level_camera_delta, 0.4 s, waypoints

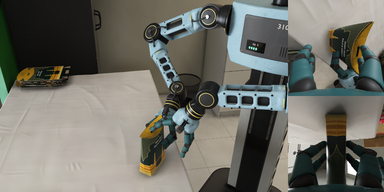R 39 686 837, -40 53 -75, 88 0 -48, 42, tips 19 -28 130, 19 30 131, -19 30 131, -19 -30 131. L 80 622 773, -48 86 16, -75 -50 43, 112, tips 19 66 131, 19 -66 131, -19 -66 131, -19 67 131. Camera 771, -1 51 86, 100 2 0

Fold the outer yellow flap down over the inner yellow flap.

R445496523500500500486t500506499i500490498m500490498r500510498 L529438488500500500500r500499500
